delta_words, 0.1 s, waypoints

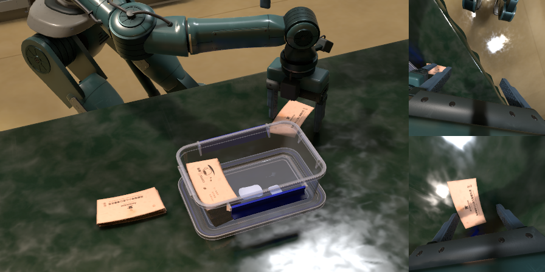R 139 781 943, -1 100 -1, 86 0 -51, 86. L 119 610 1166, 0 100 0, 47 0 88, 110. Camera 801, -4 66 75, 100 6 0

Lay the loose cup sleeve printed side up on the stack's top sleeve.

R left 1 away 5 tipaway 0 L right 0
